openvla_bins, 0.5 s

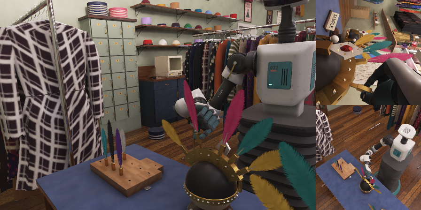R 131 97 689, -52 63 -58, 65 -14 -74, 0, tips 15 37 124, 16 58 126, 7 45 64, -10 42 57, -22 41 52. Base. Camera 506, -5 -98 -21

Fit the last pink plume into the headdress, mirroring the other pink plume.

131 139 128 128 129 129 0 128 128 128 128 128 128 128 128 128 128 129 127 128 128 128 128 128 128
